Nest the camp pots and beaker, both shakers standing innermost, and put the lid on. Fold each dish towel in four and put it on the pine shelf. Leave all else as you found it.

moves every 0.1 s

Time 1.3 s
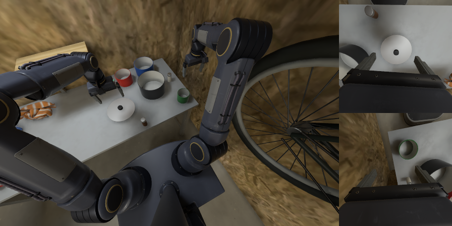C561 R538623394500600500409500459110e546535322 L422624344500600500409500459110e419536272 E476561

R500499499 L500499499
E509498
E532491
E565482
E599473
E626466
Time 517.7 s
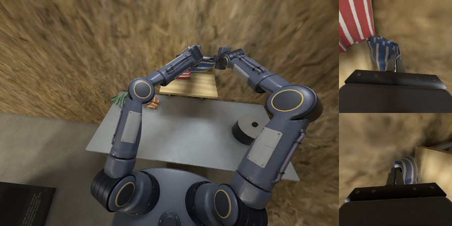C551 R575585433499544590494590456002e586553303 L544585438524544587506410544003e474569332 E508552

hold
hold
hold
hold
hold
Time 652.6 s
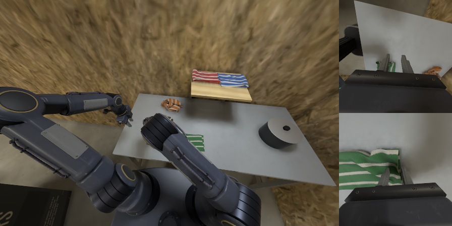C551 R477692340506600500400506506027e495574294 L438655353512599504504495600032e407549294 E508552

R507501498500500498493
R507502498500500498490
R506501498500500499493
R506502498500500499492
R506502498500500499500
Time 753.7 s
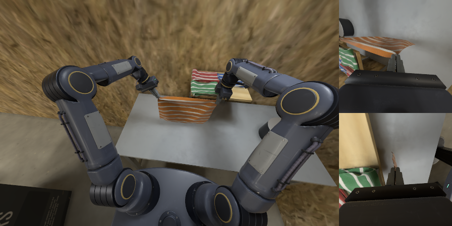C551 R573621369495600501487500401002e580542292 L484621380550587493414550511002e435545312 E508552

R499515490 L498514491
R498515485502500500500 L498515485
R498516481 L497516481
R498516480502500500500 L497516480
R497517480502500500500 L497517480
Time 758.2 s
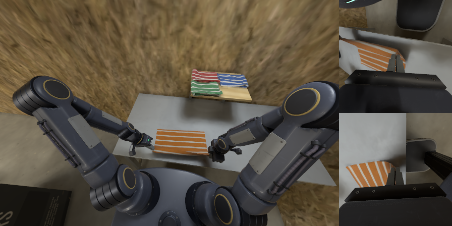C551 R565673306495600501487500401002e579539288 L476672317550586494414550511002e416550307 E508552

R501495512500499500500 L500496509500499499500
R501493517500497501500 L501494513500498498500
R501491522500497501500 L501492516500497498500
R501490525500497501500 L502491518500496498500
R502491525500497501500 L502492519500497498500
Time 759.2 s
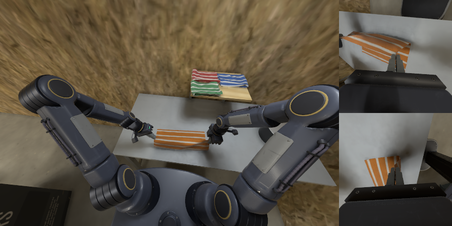C551 R566668328493600495494495400002e586544292 L477668335554584496416554505002e418551310 E508552

R502506523495500500500 L501505522
R502507522495500501500 L501507521
R502509520494500501500 L502509520
R501511518494500500500 L502511519
R501514517495500500500 L501514518
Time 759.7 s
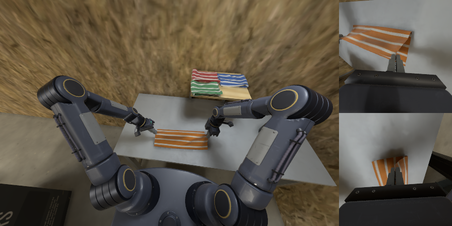C551 R566672338492599486494485401002e586553302 L478672345554584496416554505002e420557317 E508552

R501515517495500500500 L501515517
R502515516495500500500 L501515516
R501515515495500500500 L501514514
R501515512495500500500 L500515512
R501514510496500501500 L500514510
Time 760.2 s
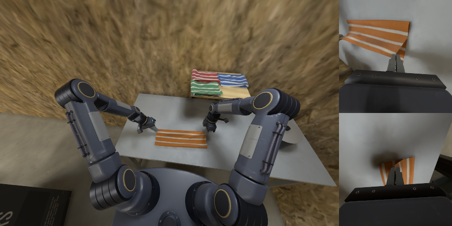C551 R567680347492597477494476403002e585564312 L478680354554584496416554505002e421565324 E508552

R501514509497500501500 L501514509
R501514508498500500500 L501514508
R500513506498500500500 L501513507
R500512505498500500500 L500512505
R501509504498500500500 L500508504
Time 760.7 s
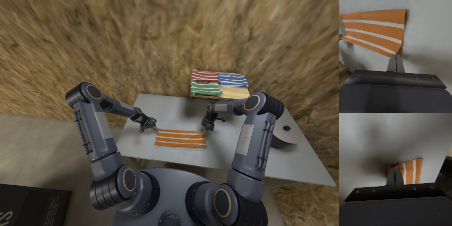C551 R567687351491595471494471404002e585573318 L479687358554584496416554505002e422572328 E508552

R501506502 L500505503
hold
R500500500500500500500
hold
hold
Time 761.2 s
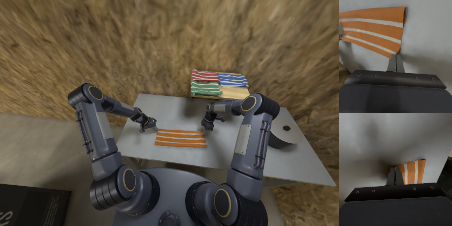C551 R567689353491595470494469405002e584575319 L478689360554584497416554505002e422573329 E508552

hold
hold
hold
L501500498
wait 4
L500499500
R500499500500500500510 L499498500500500500510
R500499501500500500507 L499498499500500500507
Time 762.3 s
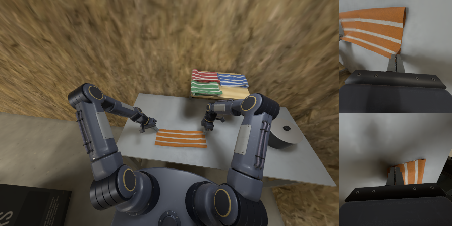C551 R567689353491595470494469405002e584575319 L479689360554584496416554505002e422573329 E508552

R500499501500500500513 L498498499500500500513
R500499501 L497497499
R500498502500500500518 L494496500500500500512
R501496504 L492494499
R501494505500500500514 L490493500501500500510
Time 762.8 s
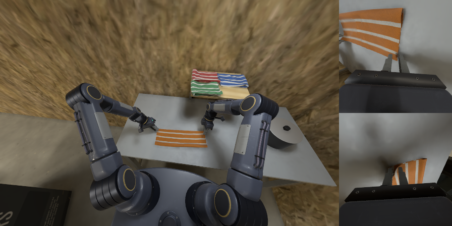C551 R567689354491595470494469405016e584576319 L477688360554584496416554505018e421572328 E508552

R501492505 L488492499501501500500
R500489505 L487492499502504501503
R500484504 L487490499504508503500
R500481504 L487489498506511504500
R501475508 L487488497506513504500
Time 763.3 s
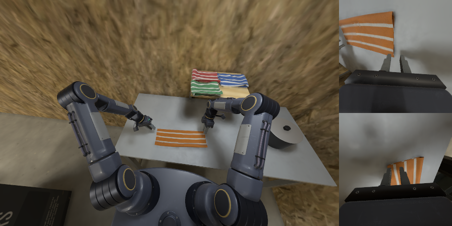C552 R567685354491594467495466406023e583574318 L470683359551586496416551517024e419567323 E508552

R501471513 L485488497507515504504
R499499498500500500500 L504502499498496499500
hold
L506506498497493498500
L499501500
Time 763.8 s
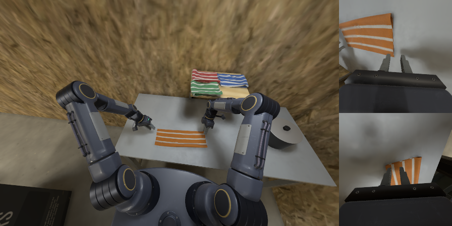C551 R567685354491594466495466406023e584574319 L469683359551586496415550518028e419567324 E508552

hold
R500499499501500500500 L500499500501501500516
R500499498 L498498499501502501500
R500499495503500500500 L495496499502505502514
R500499492505500499500 L490493499504509503500
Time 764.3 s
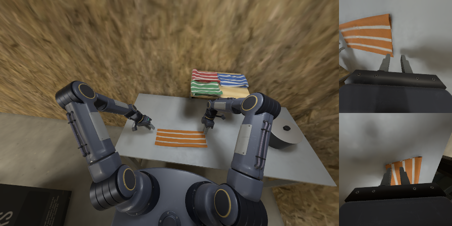C551 R567685353491594468495468406023e584573318 L469683359550587495416549521037e419566324 E508552

R500498489507500499503 L486490498506512503504
R498497488508500499500 L484489497507514504500
R497496487508501500500 L484489498507514504494
R496495488508502499500 L483488499507515505500
R493493489507505498505 L483489498507515505500
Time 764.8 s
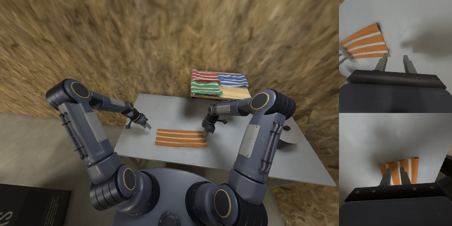C551 R566684348492598481493481402026e585564313 L461678359542591495420540546044e418561319 E508552

R488490490506509497500 L484489498507515505500
R484487490506513497503 L483489498507515505495
R481485491506515496500 L484489498506515504500
R481485491506516496503 L486489498506515504500
R480485492506516495500 L488489498506515504500
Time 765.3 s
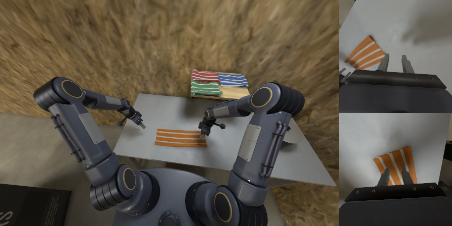C551 R558678344496600493471492405034e576553307 L453673358534594495433527569035e418556314 E508552

R479485493505516496500 L490489497506516504500
R475487495504516497500 L490490497506516504500
R470490497503517498503 L490489497506516504504
R466493499501517498500 L490489497505515504500
R462494501500518499500 L490489497505516504505
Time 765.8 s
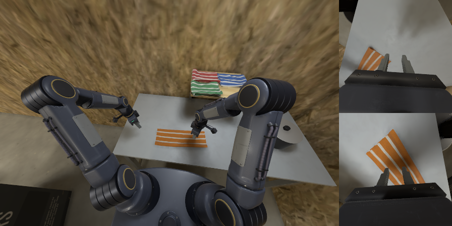C551 R544672342500600500444500417037e561546304 L447667357526597497454515587035e418552310 E508552

R461494502500518500500 L490490497506516504500
R461494501500518500500 L490490497506516504500
R462494501500518500500 L491489497505515504500
R462495502501518501504 L491489497505515504503
R461495503501518501500 L491489497506516504500
